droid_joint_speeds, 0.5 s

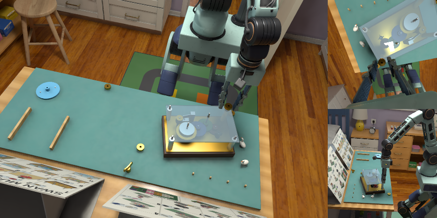R joints -8 13 11 123 -3 44 17, 396 119 132, 0 0 -100, 6 -100 0, 36. Torso joints 280. Base. Camera 980 -31 772, -61 -7 -79, -22 97 9

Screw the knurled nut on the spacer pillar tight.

[0.38, 0.03, 0.43, -0.01, -0.16, 0.02, -2.08, 0.74, 0.000, 0.000, 0.000, 0.000]
